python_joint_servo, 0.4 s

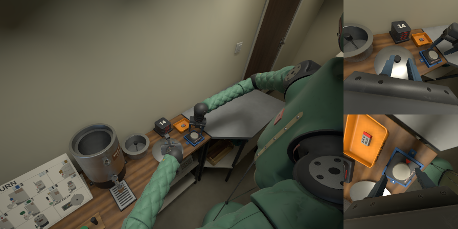R joints 22 59 -55 126 -135 85 128, 514 -295 82, 7 -3 -100, -94 -34 -6, 76. L joints 60 42 -99 122 10 -35 -123, 604 -49 162, 45 -68 -57, -83 -55 0, 34. Torso joints 857. Camera 323 519 970, 32 -67 -67, -90 -43 0
right.servo_j([0.379, 1.035, -0.952, 2.200, -2.348, 1.480, 2.237])
right.gripper.move(0.076)
left.servo_j([1.044, 0.731, -1.734, 2.131, 0.169, -0.617, -2.153])
left.gripper.move(0.034)
torso.move(0.857)

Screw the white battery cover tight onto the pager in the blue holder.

right.servo_j([0.377, 1.225, -0.959, 2.352, -2.551, 1.366, 2.018])
